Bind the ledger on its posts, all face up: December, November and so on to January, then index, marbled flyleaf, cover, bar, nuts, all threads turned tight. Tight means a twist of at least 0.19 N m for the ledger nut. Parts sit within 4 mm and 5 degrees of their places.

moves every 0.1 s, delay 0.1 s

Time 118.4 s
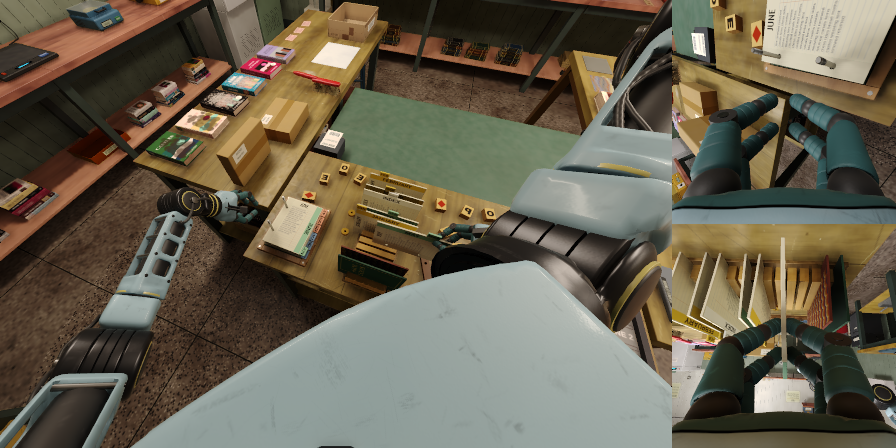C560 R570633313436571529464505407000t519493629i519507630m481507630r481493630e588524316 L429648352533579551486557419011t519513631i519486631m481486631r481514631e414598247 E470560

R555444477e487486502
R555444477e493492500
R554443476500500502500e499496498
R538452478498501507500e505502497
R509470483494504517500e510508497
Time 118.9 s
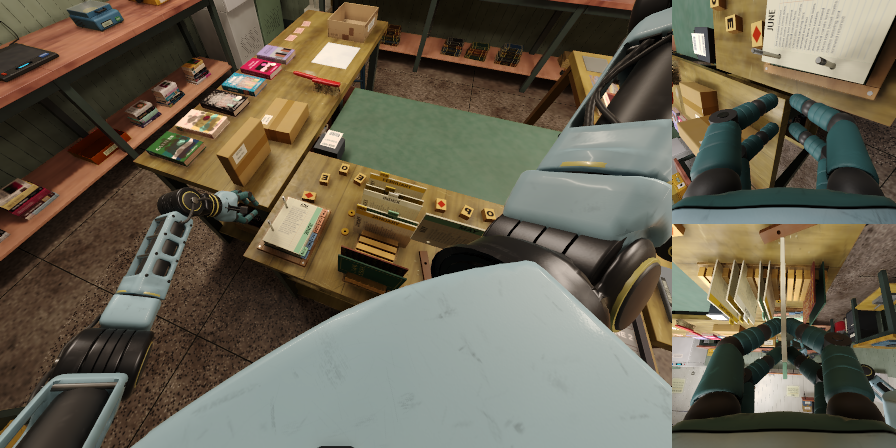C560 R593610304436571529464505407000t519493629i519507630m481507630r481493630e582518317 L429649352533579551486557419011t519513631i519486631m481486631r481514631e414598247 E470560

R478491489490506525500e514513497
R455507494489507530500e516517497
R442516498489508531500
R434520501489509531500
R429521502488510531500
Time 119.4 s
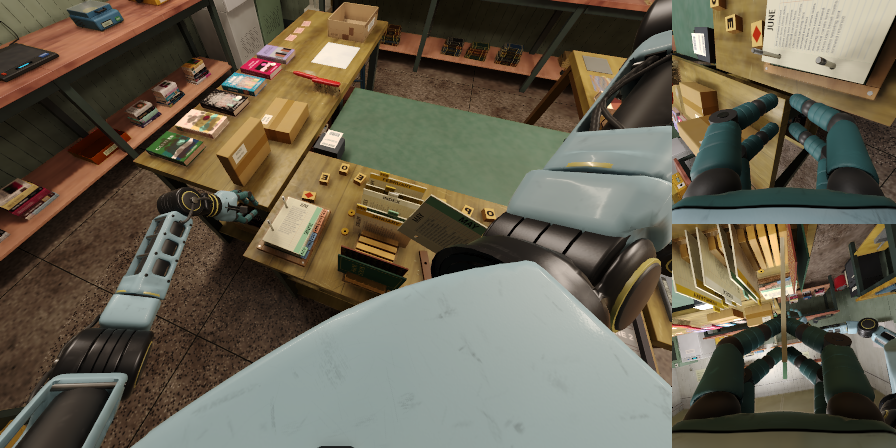C560 R580608301417548528458478412000t519493629i519507630m481507630r481493630e587522316 L429648352533579551486557419011t519513631i519486631m481486631r481514631e414598248 E470560

R425520503488511530500
R423518503488513529500
R421516504488514528500
R420514505488515527500
R419513506489515526500t500525484i500462468m500460466
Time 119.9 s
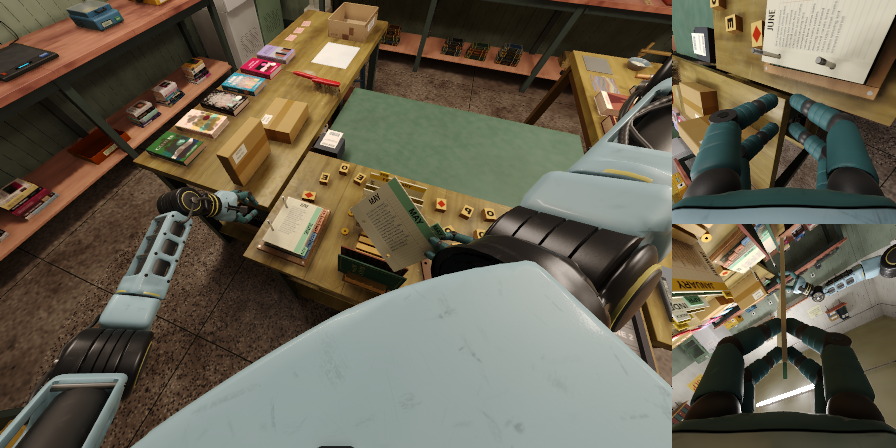C560 R549616303409515538460446426000t519493629i519507630m481507630r481493630e598535311 L429648352533579551486557419011t519513631i519486631m481486631r481514631e414598248 E470560

R419512506489516525500
R419511506488516524500
R418511507488516524500
R418511508488516524500
R418513510487516524500
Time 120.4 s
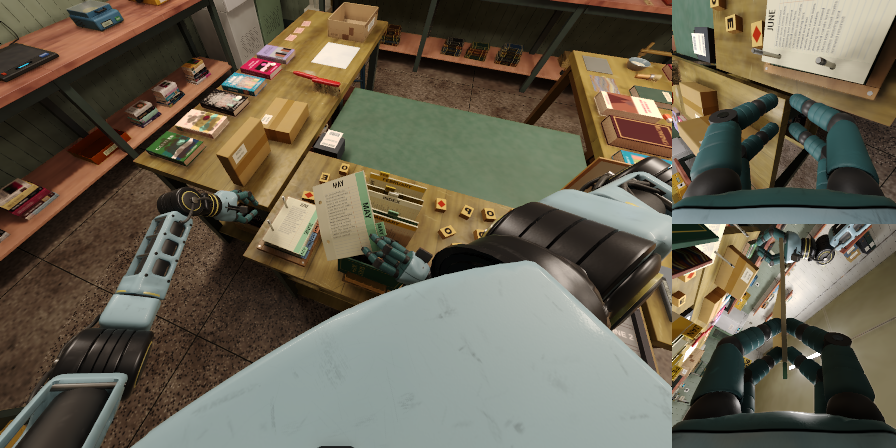C560 R515620307420490558470422445000t519493629i519507630m481507630r481493630e607565298 L429648352533579551486557419011t519513631i519486631m481486631r481514631e414598248 E470560

R418514511487516524500
R420517515486515525500
R423520519486515525500
R430526526485514525500
R440534534485512525500
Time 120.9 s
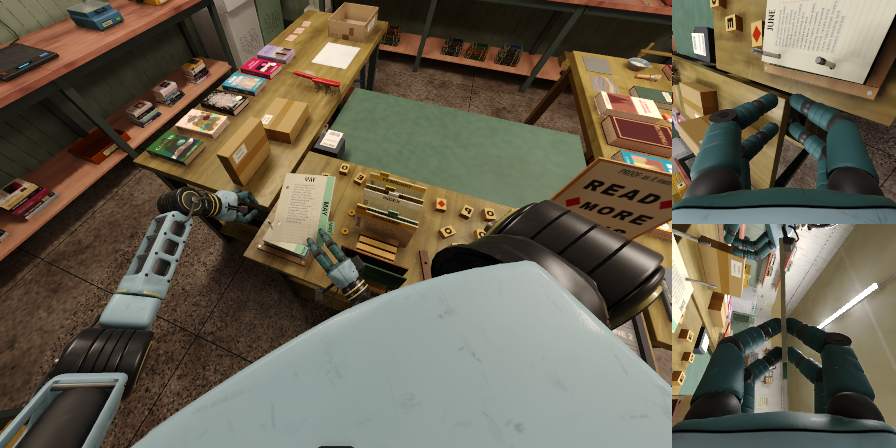C560 R484627315442476578492407465000t519493629i519507630m481507630r481493630e587604280 L430648352533579551486557419011t519513631i519486631m481486631r481514631e414598248 E470560

R452543537486510522500
R463550533489507517500
R476548522490505509500
R488538511490502501500
R498527503488501495500
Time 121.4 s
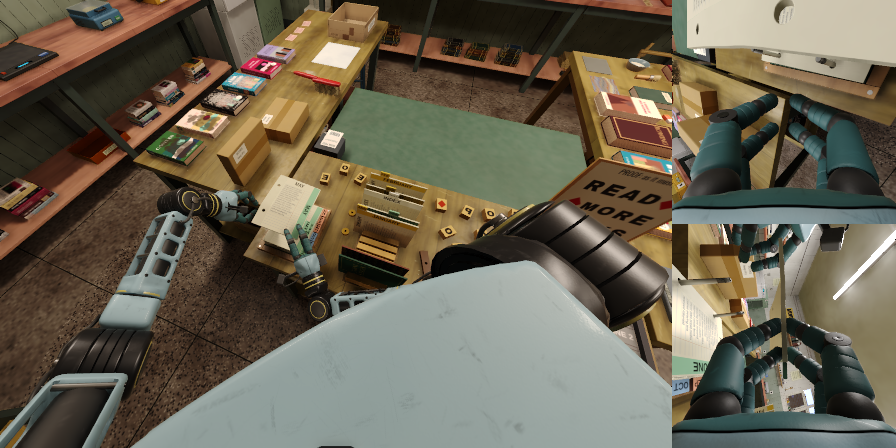C560 R467645328460476588513403480000t519493629i519507630m481507630r481493630e556618275 L430648352533579551486558419011t519513631i519486631m481486631r481514631e415598247 E470560

R503520499487501492500
R505517498487501491500e508499495
R505515498488501491500e507499496
R503511498491501493500
R502507498
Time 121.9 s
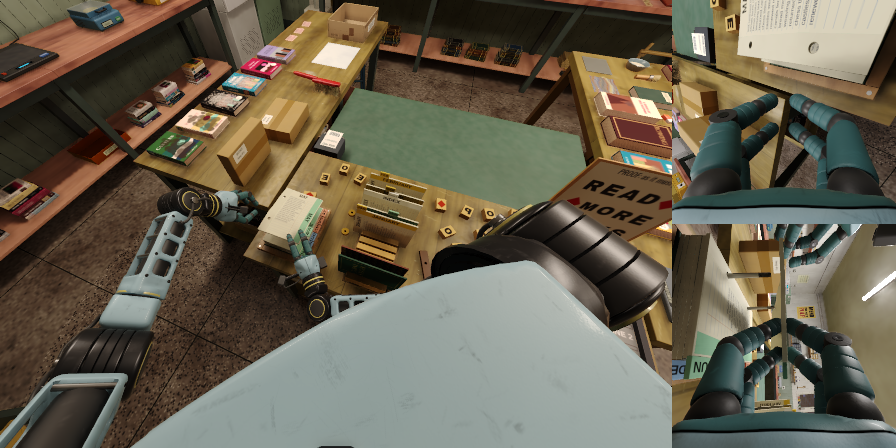C560 R468654328459496591503400497000t519493629i519507630m481507630r481493630e556618273 L430648352533579551486558419011t519513631i519486631m481486631r481514631e415598248 E470560

R501504499497500498500
R501501499
hold
hold
hold
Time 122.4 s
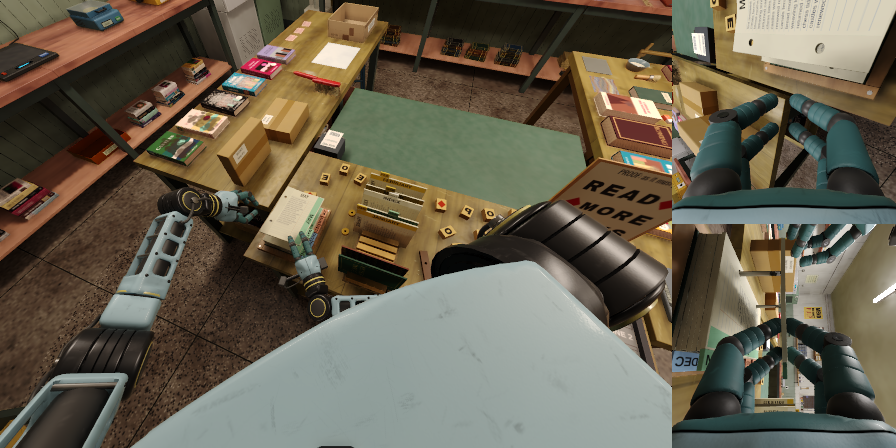C560 R468656328459501591500400501000t519493629i519507630m481507630r481493630e557618272 L430649352533579551486558419011t519513631i519486631m481486631r481514631e415598248 E470560

hold
hold
Rt499524485i500462467m500460465
R501499500
hold
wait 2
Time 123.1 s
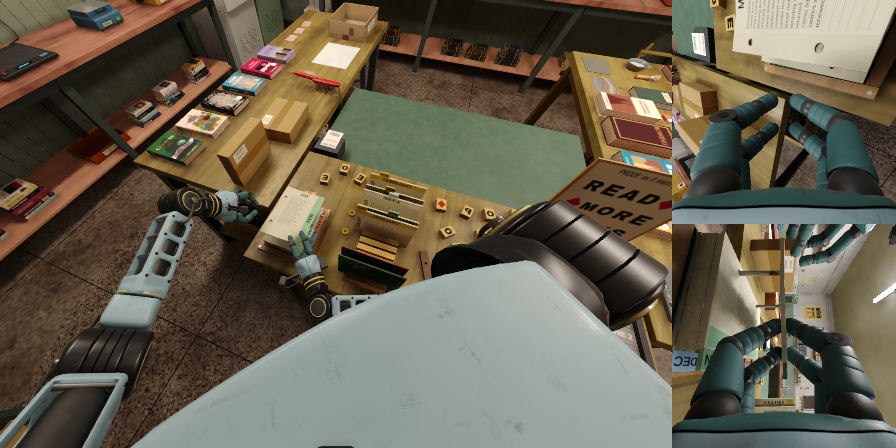C560 R468656328459501591500400501000t518493629i519506630m481507630r481493630e557618273 L430649352533579551486558419011t519513631i519486631m481486631r481514631e415598248 E470560

R497500501
R495501502500501500500
R493501503
R495502502499501499500
R496501499
R498501498
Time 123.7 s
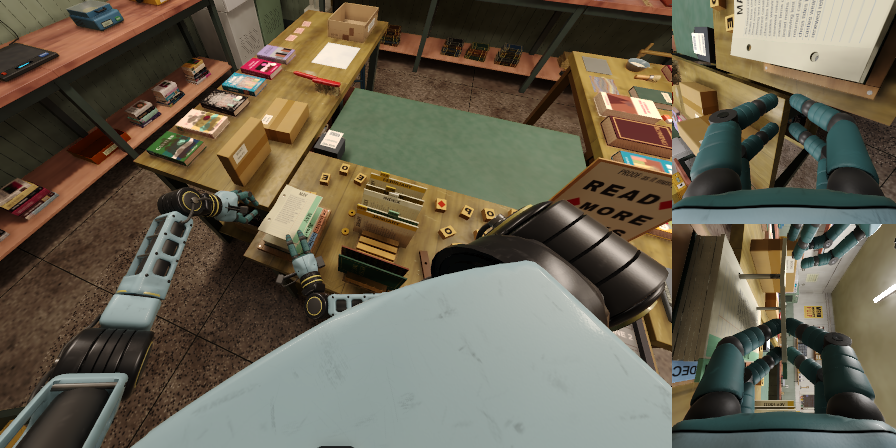C560 R466656329460501592500400501000t518493629i519506630m481507630r481493630e555618273 L430649352533579551486558419011t519513631i519486631m481486631r481514631e415598248 E470560

R499501497499500500500
R500502499499500500500
R501504499497500499500
R501506500496500498500
R501505499
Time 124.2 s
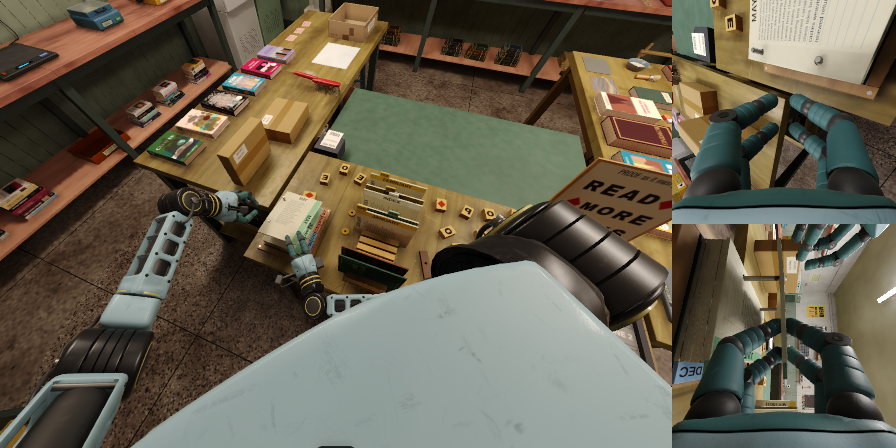C560 R466657329461504592499400503000t518493629i519506630m481507630r481493630e554618272 L430649352533579551486558419011t519513631i519486631m481486631r481514631e415598248 E470560

hold
hold
hold
R500500499499500500500t500519490i500469478m500467476r500532477
R500501500497500499500t500507497i500488494m500487494r500512494
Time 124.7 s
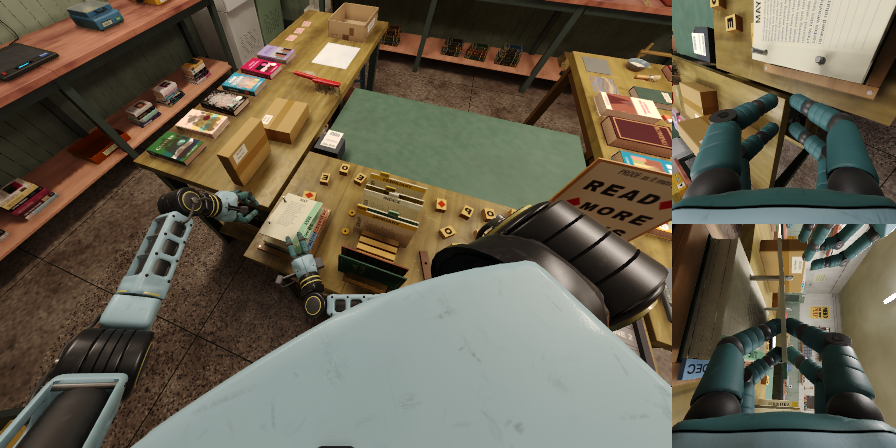C560 R466659329461506592497400506000t518493629i519506630m481507630r481493630e554618272 L430649352533579551486558419011t519513631i519486631m481486631r481514631e415598248 E470560

R501502500495500498500t500499500i500501500m500501500r500499500
R501503500492500496500t500497500i500503500m500503500r500497500
R501505499488500495500t500497500i500503500m500503500r500497500
R500507499485500494500
R500508499482500493500
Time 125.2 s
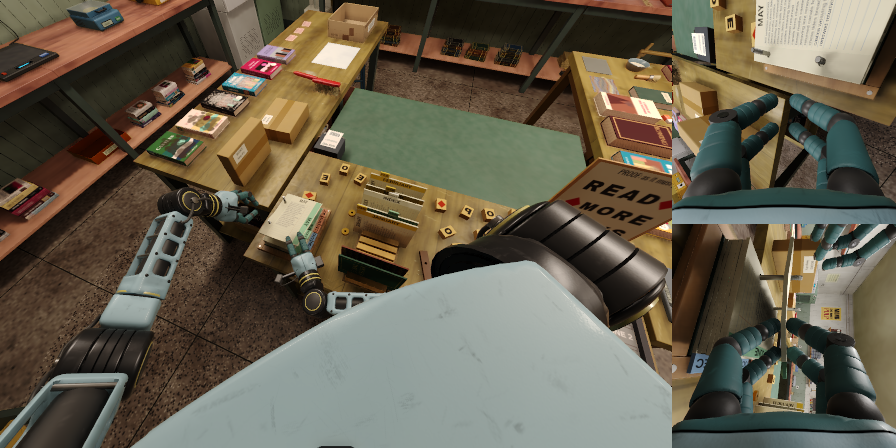C560 R466660329461518590493402517005t518489630i519510630m481510631r481490631e555618270 L430649352533579551486558419011t519513631i519486631m481486631r481514631e415598248 E470560

R500509499481500492500t500501500e503500494
R501508496481500492500
R503506493484499493500
R507503485489500495500
R510499478
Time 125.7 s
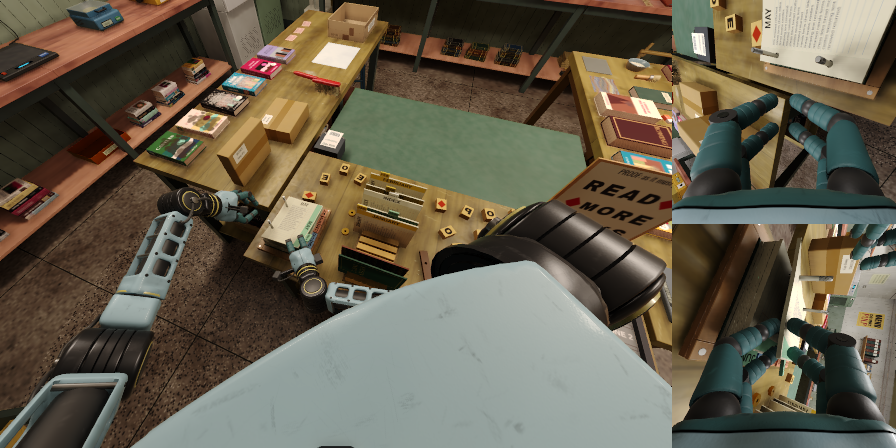C560 R466664328464544582482410541005t518490630i519511630m481511631r481489631e557618267 L430648352533579551486558419011t519513631i519486631m481486631r481514631e415598248 E470560

R512487477500498500500
R513474481505495501500t500499500i500501500m500502500r500498500
R516458492511490502500t500498500i500502500m500503500
R520446502517485502500t500497501i500503501r500497500
R525440509522480502500t500497501
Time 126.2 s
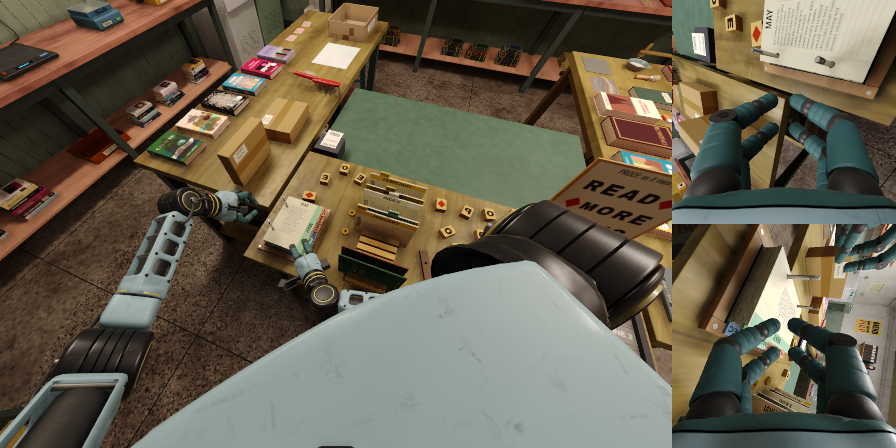C560 R471655321459541581480409536007t518489630i519512630m481513631r481487631e566616264 L430648352533579551486558419011t519513631i519486631m481486631r481514631e415598248 E470560

R529439512525477502500
R534443513526476500500
R537449513526476499500i500501500
R541459512525476496500
R545468512525476494500
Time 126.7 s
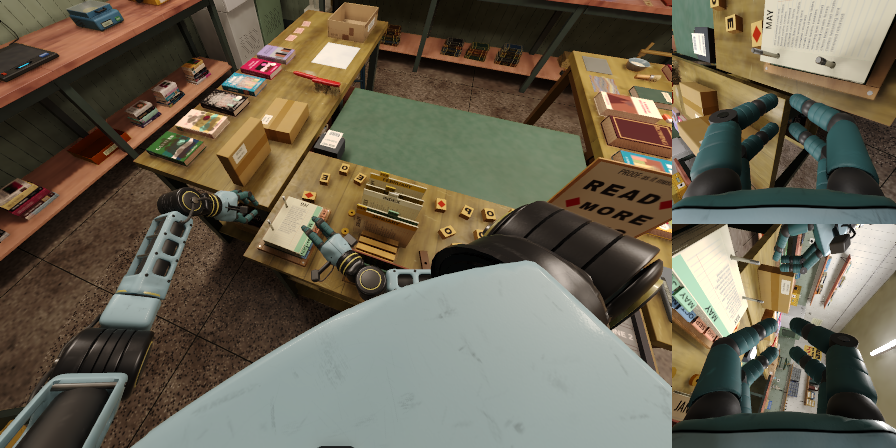C560 R484632326433515573474403496011t518486631i519514631m481514631r481486631e590602277 L430648352533579551486558419011t519513631i519486631m481486631r481514631e414598248 E470560

R551477512525477491500
R555484512525477489500
R561488510524478486500
R567489508523479483500
R572488505521481481500
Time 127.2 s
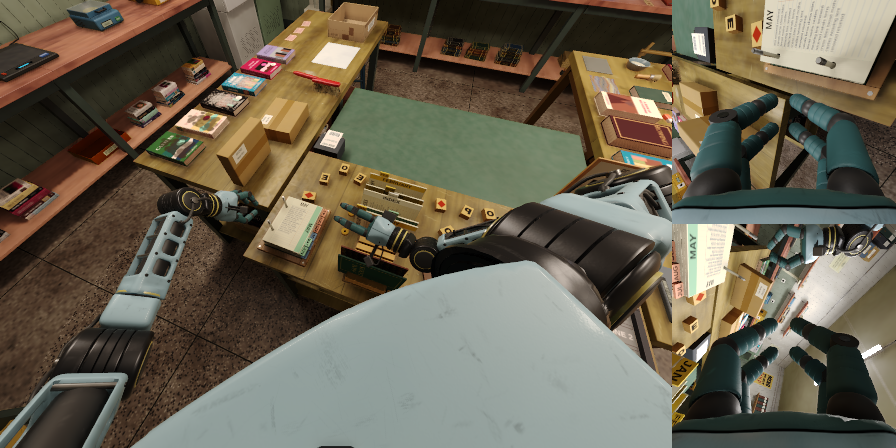C560 R506623330414506551468416455012t518486631i519514631m481514631r481486631e605569298 L429648352533579551486557419011t519513631i519486631m481486631r481514631e414598248 E470560

R576487503520483479500e473411537
R578487500519485478500e469425526
R580487498519487477500e470439516
R581490497518488476500e472452511
R579494497517488475500
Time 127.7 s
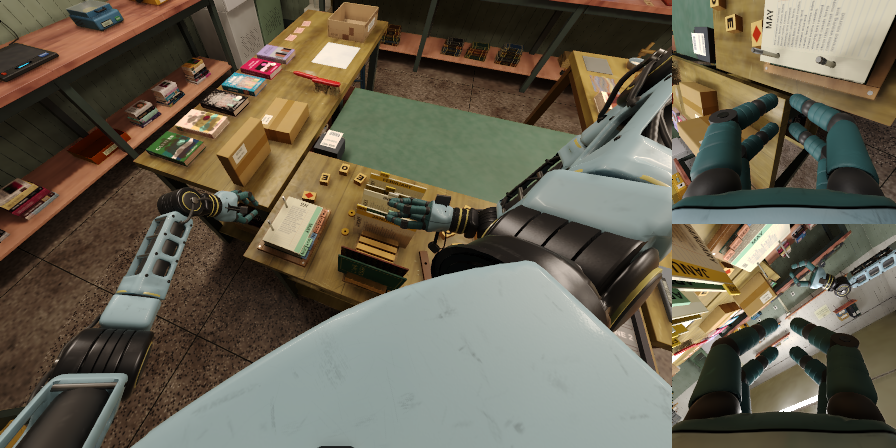C560 R538620330409523533459444428012t518486631i519514631m481514631r481486631e596533313 L429649352533579551486557419011t519513631i519486631m481486631r481514631e414598247 E470560

R573503500516488473500
R564512502515488472500
R548527506514489470500
R533540510513489470500e498505504
R516550513511490471500e502513505
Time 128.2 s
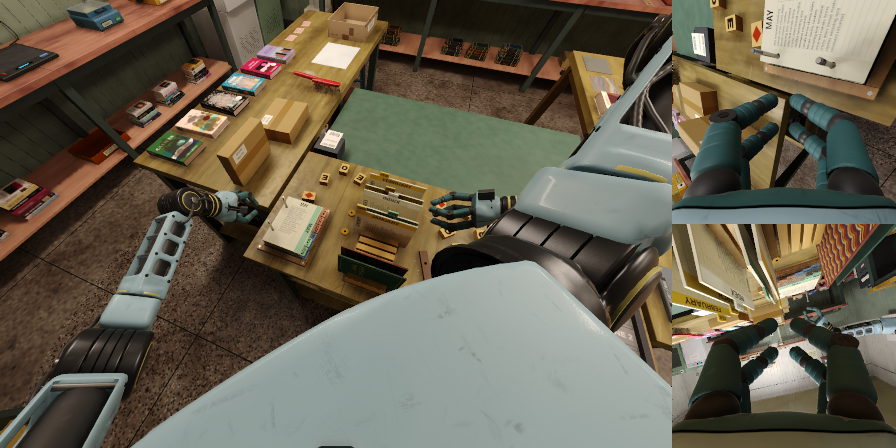C560 R565625331418551526458478412012t518486631i519514631m481514631r481486631e589523315 L429649352533579551486557419011t519513631i519486631m481486631r481514631e414598247 E470560

R504553515509492475500e506518504
R496545513506495481500
R492533509503497488500
R493517504
hold
